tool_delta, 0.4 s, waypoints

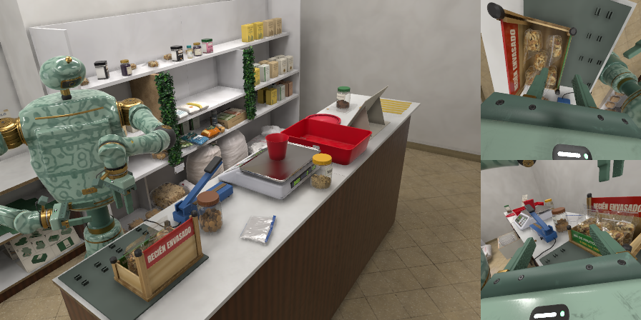R -586 734 1133, 96 4 29, 29 -1 -96, 100. L -418 664 1040, 0 100 -2, -79 1 62, 46. Base. Camera 942, -2 44 90, 100 5 0

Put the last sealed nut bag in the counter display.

R500499501500500500500 L448544483499498499518 B500500500
